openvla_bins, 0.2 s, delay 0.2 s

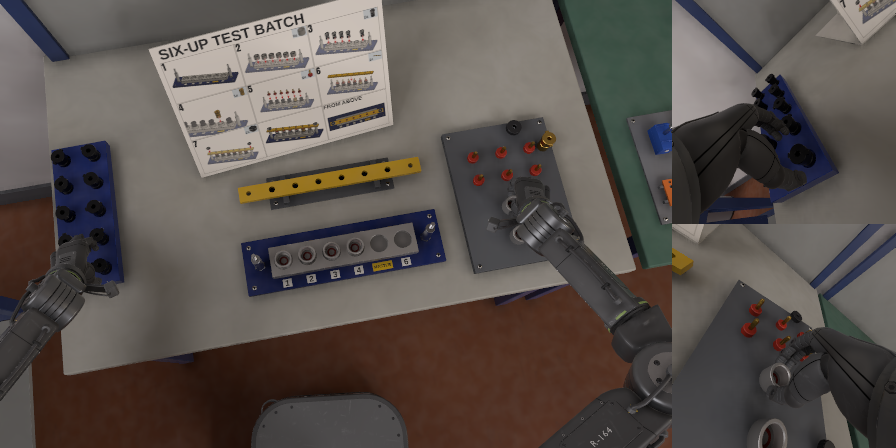R 351 -41 1182, 1 25 97, 17 -95 25, 27, tips 13 19 104, 20 58 105, 5 60 105, -8 34 50, -18 33 45. L -456 76 1125, 0 26 97, 29 93 -25, 51, tips 13 -7 104, 20 -71 105, 5 -72 105, -8 -33 56, -18 -33 50. Base. Camera 1170, 0 -25 -97

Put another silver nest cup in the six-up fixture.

96 115 124 128 127 123 39 128 128 128 128 128 128 128 128 128 128 128 128 128 129 127 128 128 128 128 128 128 163 128 128 128 128 128 128 128 128 128 128 128 128 128 128 128 128 128 128
